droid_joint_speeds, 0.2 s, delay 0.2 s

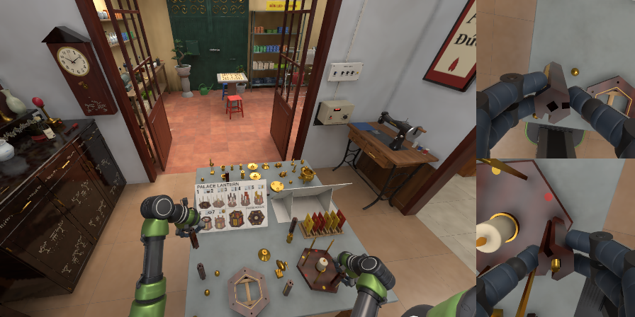R joints 49 -4 99 35 -74 106, 390 -492 953, 4 -12 -99, -95 -32 1, 19, tips 0 -19 145, 12 17 146, -12 18 147. L joints -3 12 114 40 -105 113, 542 128 1157, 17 1 -98, 9 -100 0, 17, tips 0 17 145, 12 -15 146, -12 -20 146. Torso joints 822. Base. Head -6 38. Camera 119 -11 1841, 78 -9 -61, -11 -99 0

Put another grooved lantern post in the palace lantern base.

[0.00, 0.00, -0.01, 0.00, 0.00, 0.00, 0.97, 0.000, -0.005, 0.003, 0.000, 0.005, 0.003, 0.000, 0.005, 0.002, 0.00, 0.00, 0.00, 0.00, 0.00, 0.00, 0.98, 0.000, 0.000, 0.000, 0.000, 0.000, 0.000, 0.000, 0.000, 0.000, 0.000, 0.000, 0.000, 0.00, 0.00, 0.00]
